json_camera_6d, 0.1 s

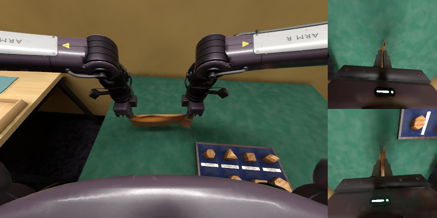R 112 24 505, 0 58 82, 0 82 -58, 9. L -147 26 507, 0 58 81, -1 -81 58, 3. Base. Head 0 54. Camera 1388, 0 -57 -82
{"right": {"position": [0.112, 0.024, 0.505], "rotation": [1.000, -0.001, -0.004, -0.001, 0.816, -0.578], "gripper": 0.009}, "left": {"position": [-0.147, 0.026, 0.507], "rotation": [-1.000, 0.003, -0.008, -0.007, -0.814, 0.581], "gripper": 0.003}, "base": [0.000, 0.000, 0.000], "head": [0.001, 0.951]}

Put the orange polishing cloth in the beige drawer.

{"right": {"position": [0.112, 0.026, 0.502], "rotation": [1.000, -0.001, -0.003, -0.001, 0.819, -0.573], "gripper": 0.005}, "left": {"position": [-0.146, 0.028, 0.504], "rotation": [-1.000, 0.003, -0.008, -0.007, -0.817, 0.577], "gripper": 0.005}, "base": [-0.030, 0.001, -0.007], "head": [-0.001, 0.950]}
